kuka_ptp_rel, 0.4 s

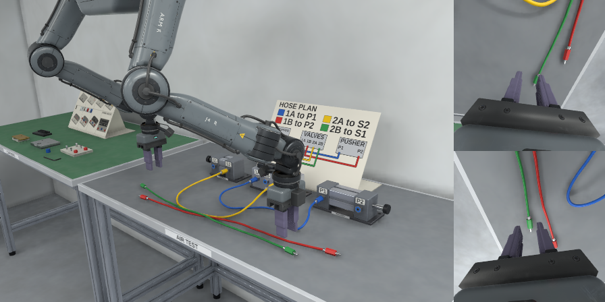R joints -27 -2 21 93 -18 -65 77, 209 -349 67, 0 0 -100, 99 17 0, 31. L joints -41 13 0 103 -21 -61 128, 145 283 87, -1 0 -100, -98 -19 1, 31. Torso joints 771. Base. Camera -451 -1077 591, 53 79 -30, 82 -57 -5

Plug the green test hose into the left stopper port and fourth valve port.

R: PTP_REL {A1 0.02, A2 0.02, A3 -0.04, A4 -0.08, A5 0.04, A6 0.05, A7 0.00}
L: PTP_REL {A1 -3.87, A2 -0.71, A3 3.35, A4 -2.02, A5 0.57, A6 5.84, A7 3.35}
